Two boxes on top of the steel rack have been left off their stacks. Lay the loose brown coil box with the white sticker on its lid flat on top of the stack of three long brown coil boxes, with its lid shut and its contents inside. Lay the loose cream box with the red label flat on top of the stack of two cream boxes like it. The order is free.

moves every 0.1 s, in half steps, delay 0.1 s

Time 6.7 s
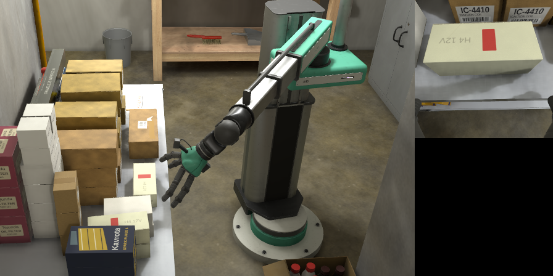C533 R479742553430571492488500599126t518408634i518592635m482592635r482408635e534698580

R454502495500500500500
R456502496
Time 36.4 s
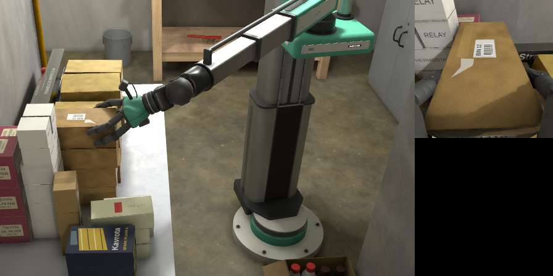C533 R433689546410542490489500599090t518447647i518553647m482553647r482447647e502663573

R500500500t500506500i500490500m500490500r500510500
Rt499500500i500501500m500500501r500500501
R500500500500500500500t500498500i500502500m500502500r500498500
Rt500497500i500503500m500503500r500498500
Rt500497500i500503500m500503500r500497500
Rt500493500i500506500m500507500r500493500
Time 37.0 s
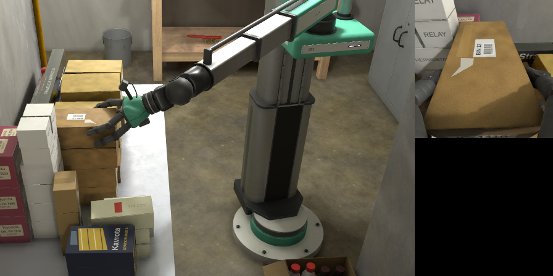C533 R433689546410542490489500599095t518445647i518555647m482556647r482445647e502663573

R500498500t500495500i500505500m500506500r500494500
hold
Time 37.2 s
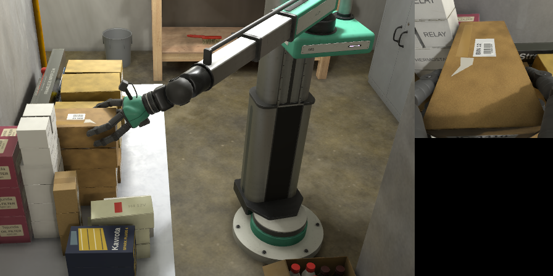C533 R433689546410542490489500599099t518442647i518557647m482558647r482443647e502663573

Rm500500499r500499500
Rm500499500
R504498500
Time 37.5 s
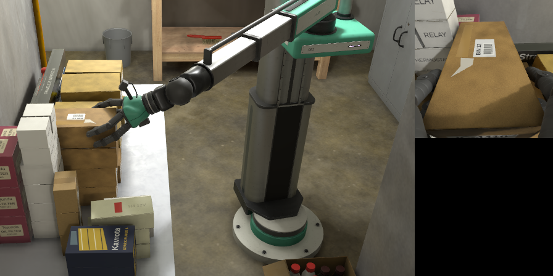C533 R433689546410542490489500599105t518439647i518560647m482561647r482439647e502663573

R512496501
R525494502501500502500
